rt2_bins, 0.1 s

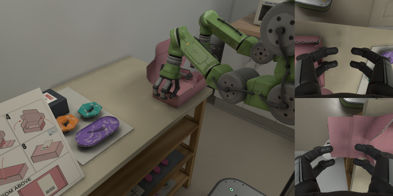R 517 -220 50, -1 10 -100, -7 99 10, 48, tips 18 -31 131, 18 33 136, -18 30 130, -18 -30 130. L 460 154 68, -2 34 -94, -6 94 34, 27, tips 18 23 130, 18 -20 130, -18 -22 130, -18 23 130. Base. Camera -1 785 603, 54 -62 -57, -75 -67 1

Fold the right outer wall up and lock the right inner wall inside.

0 127 127 115 128 128 128 166 128 123 127 128 139 122 128 139 132 128 117 132 128 128 125 128 128 128 195 128 128 128 128 127 129 128 128 128 128 128 128 128 128 128
